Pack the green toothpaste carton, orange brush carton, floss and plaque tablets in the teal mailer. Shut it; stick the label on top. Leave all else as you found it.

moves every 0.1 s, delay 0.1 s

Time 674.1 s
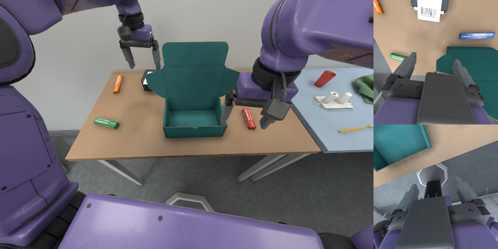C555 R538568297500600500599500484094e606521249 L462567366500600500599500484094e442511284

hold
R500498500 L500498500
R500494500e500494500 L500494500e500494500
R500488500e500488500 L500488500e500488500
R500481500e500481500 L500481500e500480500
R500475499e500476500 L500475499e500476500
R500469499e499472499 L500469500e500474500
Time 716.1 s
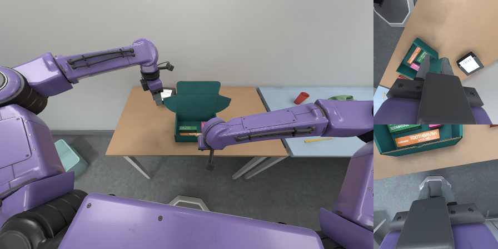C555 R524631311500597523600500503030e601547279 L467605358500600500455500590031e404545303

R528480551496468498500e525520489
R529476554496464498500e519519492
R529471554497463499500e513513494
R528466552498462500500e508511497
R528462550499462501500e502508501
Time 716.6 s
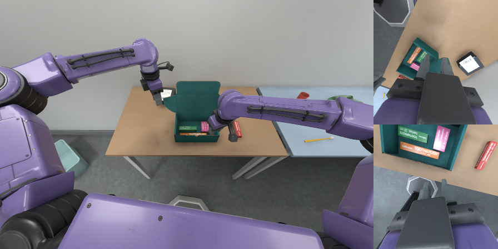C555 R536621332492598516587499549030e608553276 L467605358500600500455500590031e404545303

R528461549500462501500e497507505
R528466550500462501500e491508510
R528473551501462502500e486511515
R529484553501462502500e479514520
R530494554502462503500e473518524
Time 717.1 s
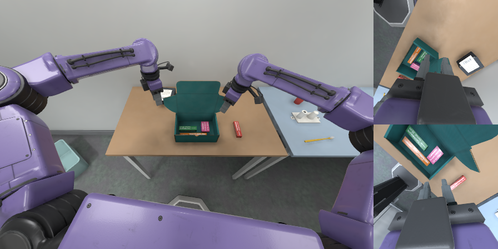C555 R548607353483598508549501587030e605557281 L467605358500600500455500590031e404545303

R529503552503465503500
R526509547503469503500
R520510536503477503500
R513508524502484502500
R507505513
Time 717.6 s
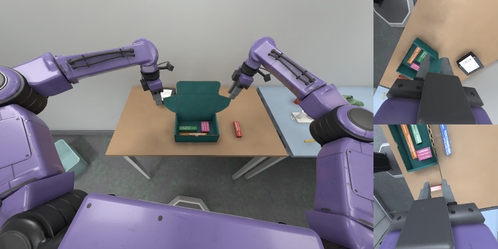C555 R560608372475597501504500600030e591564290 L467605358500600500455500590031e404545303

hold
R501500502501499499500
hold
hold
R500500500
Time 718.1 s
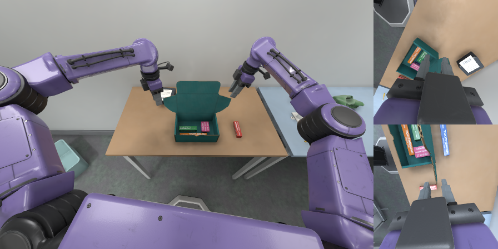C555 R561609374476597501500499600030e589564291 L467605358500600500455500590031e404545303

L500500500500499500500
L501500500499496498500
L503501501498489496500e498505501
L504502503497481493500e496510502
L506503504495471491500e494515503
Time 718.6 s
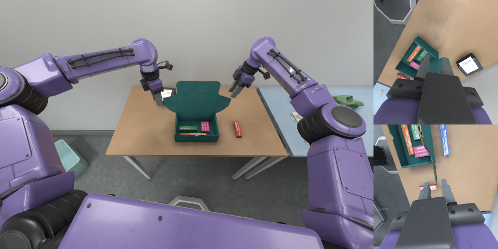C555 R561609374476597501501499600030e589564291 L468605359505600498443505582031e404546303

L506504506492462488500e492519503
L506504508488454486500e491521502
L505504510485447485500e489524501
L502503513481442484500e488526500
L499503515476438484500e487529499
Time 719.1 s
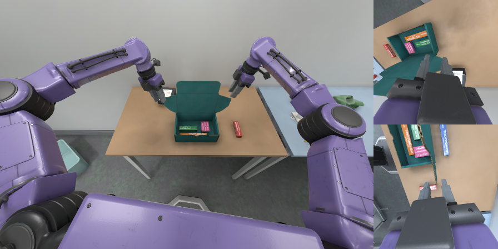C555 R561609374476597501501499600030e589564291 L471607362530595490408531522031e400555304

L494502517472436484500e487529498
L490502519469435485500e486528495
L486502520467437486500e486527493
L482502520466440487500e486526492
L479502519466445487500e487523492
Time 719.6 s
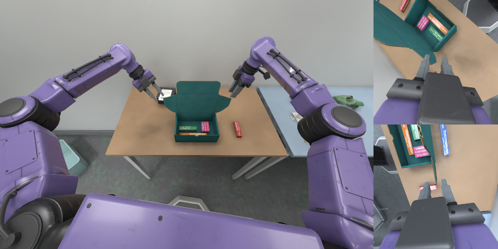C555 R561609374476597501501499600030e589564291 L467607370556582489434537435031e394566303

L477503518468451488500e488518491
L478503516471459489500e490515492
Re500502500 L481502513475467491500e493513493
L485501510481475493500e495510496
L489501506487483496500e496508496
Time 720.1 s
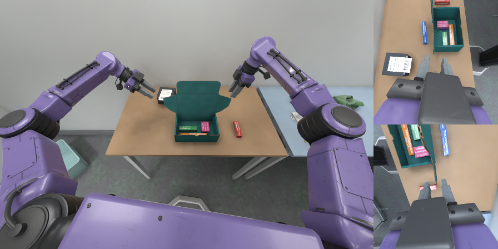C555 R561609374476597501500499600030e589565291 L458609377572569496490505401031e390573300

L494501503493491498500e498505498
Le499501499
hold
hold
hold
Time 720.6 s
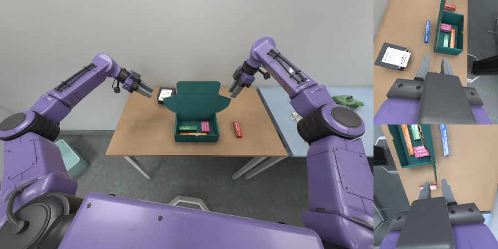C555 R561609374476597501501499600030e589565291 L457609377573568497496501400031e390574299

R498504500 L504504499
R497509500 L509508499
R495517500 L518516500
R494523500 L525523500
R493526501 L530528500
R493526501 L531529500
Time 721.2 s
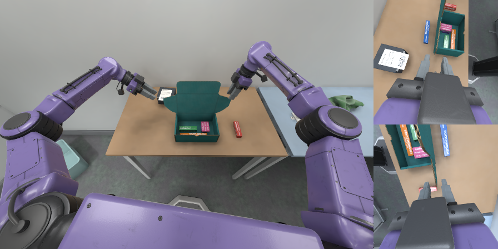C555 R559615374476597501500499600030e589567292 L463614377573568497495501400031e392576301

R494522500 L530528500
R496516500 L528526499
R498508500 L522520499
R499504500501500500476 L516514499501500500475
L508508500
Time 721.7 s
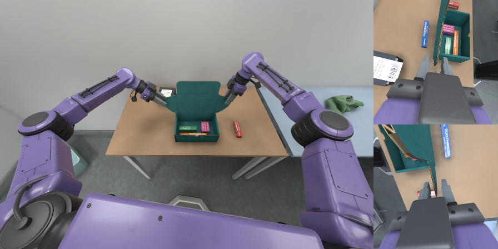C555 R557622374476597501501499600029e589570292 L474625377573568497495501400031e396579304

R500500499 L504504500
hold
R500500500500501500500 L501502500500499500500
R500500499500504500500 L501502498499496500500
R499500496500509500500 L501502496499491500500
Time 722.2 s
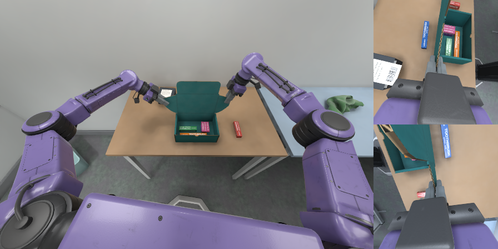C555 R557622374476597502502499600007e590570292 L475626377573568499497502400007e396579304

R499500492500517500500e520499491 L502502492500483500500e480499484
R498500489500524501500 L502502489500476500500e473498476
R497500487500529501500 L503502487500471500500
R495500487500531501500 L505502486500469500500
R495500488499530501500 L506502487500471499500
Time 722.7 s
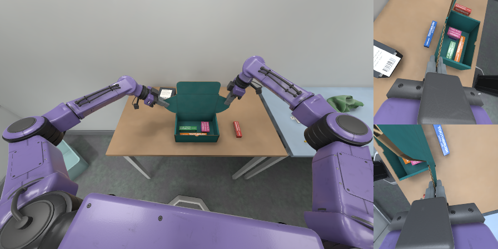C555 R557622371477597509530498595007e599568287 L476626374570568519525502403007e386577296

R494500490499527501500 L507502488500473499500
R494500491499524501500 L508502490500476499500
R494500492500522500500e508495494 L508502492500479499500
R494500493500520500500e506495495 L508502493500480499500
R494500494500520500500 L507502494499481499500
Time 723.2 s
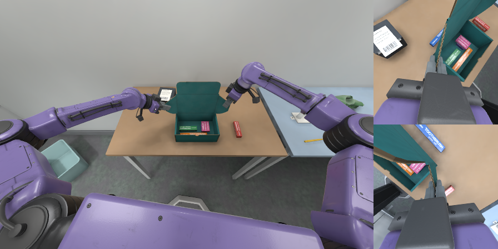C555 R554622366481597517563499578007e604565283 L478626369559568544558502419007e382573292

R493500495499520501500 L508502494499480500500
R492500495500520501500 L508502494500479500500
R491501494500522501500 L509502494501477500500
R491501493501523500500e499490499 L510502494501476499500
R490501493502525500500e499491499 L511503495502474499500
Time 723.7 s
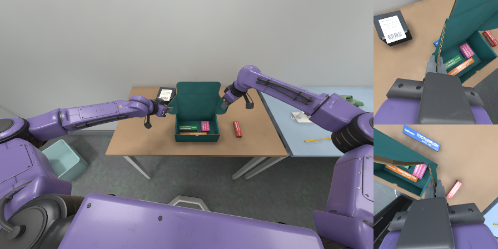C555 R551622363487596523586499552007e605561282 L481626366542567561582501442007e385573294

R489502492503527501500 L511503494504473499500e522512522
R487502492504528502500 L512504494505471499500
R486503492505530502500 L513504494506469498500
R486503493506530502500 L514505495507468497500
R486505492508529503500e492487502 L514506494509469497500
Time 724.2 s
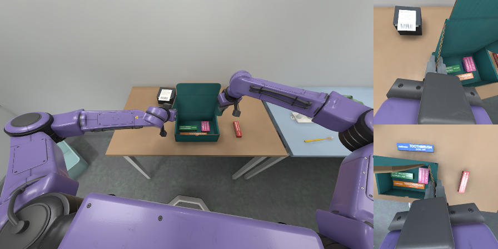C555 R546623360497594533599499512007e603555282 L485627362514562577598501481007e397578305

R489509489513525503500e499491498 L511509492514475496500
R491513486519519503500e505496495 L509512489520481496500
R494517483524511503500e511501492 L505516487525488497500
R496519482526504502500e514509492 L502518486527494498500
R497520483526501501500e515517494 L501519487527498499500
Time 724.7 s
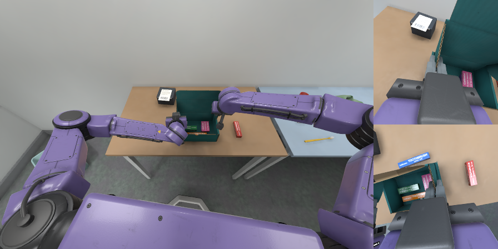C555 R543629354505582558599503487007e605554279 L489632358495538593600497507007e410589310

R498519485524500501500e511520497 L500518489525500500500
R498515489519499501500e507520499 L500515492520500500500
R498511493514499501500 L500511494514500500500
R499506496
L500503498
